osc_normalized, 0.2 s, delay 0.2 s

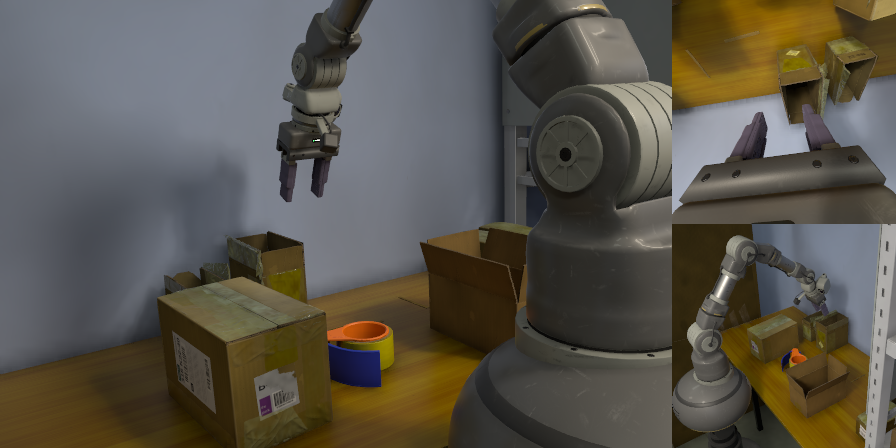R 615 21 271, 39 1 -92, -2 100 0, 51. Camera -308 480 418, 85 -48 -20, -50 -86 -6

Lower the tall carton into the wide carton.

[0.116, 0.165, -0.118, 0.005, -0.085, 0.002, 0.13]
